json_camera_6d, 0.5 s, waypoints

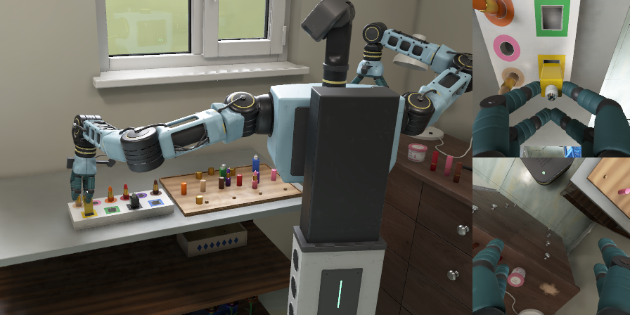R 445 -200 1732, -3 93 36, -88 -20 44, 112, tips 19 -66 131, 19 66 131, -19 66 131, -19 -66 131. L -466 117 1525, -18 94 29, 42 34 -84, 20, tips 19 18 130, 19 -18 130, -19 -6 126, -19 5 126. Base. Camera 1552, 3 -93 -36
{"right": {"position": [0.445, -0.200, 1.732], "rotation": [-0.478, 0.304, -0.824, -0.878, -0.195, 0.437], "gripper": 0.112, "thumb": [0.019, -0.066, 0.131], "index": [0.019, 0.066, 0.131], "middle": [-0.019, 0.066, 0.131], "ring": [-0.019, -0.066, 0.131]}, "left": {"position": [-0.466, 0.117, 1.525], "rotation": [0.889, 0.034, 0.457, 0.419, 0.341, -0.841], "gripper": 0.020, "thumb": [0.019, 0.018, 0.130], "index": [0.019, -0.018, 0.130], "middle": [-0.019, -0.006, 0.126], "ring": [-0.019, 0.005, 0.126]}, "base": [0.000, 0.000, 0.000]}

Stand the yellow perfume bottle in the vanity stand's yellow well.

{"right": {"position": [0.446, -0.200, 1.732], "rotation": [-0.474, 0.305, -0.826, -0.880, -0.195, 0.434], "gripper": 0.112, "thumb": [0.019, -0.066, 0.131], "index": [0.019, 0.066, 0.131], "middle": [-0.019, 0.066, 0.131], "ring": [-0.019, -0.066, 0.131]}, "left": {"position": [-0.464, 0.117, 1.525], "rotation": [0.889, 0.034, 0.457, 0.419, 0.341, -0.841], "gripper": 0.005, "thumb": [0.019, -0.001, 0.122], "index": [0.019, 0.013, 0.113], "middle": [-0.019, 0.010, 0.116], "ring": [-0.019, -0.011, 0.117]}, "base": [0.001, -0.001, 0.000]}
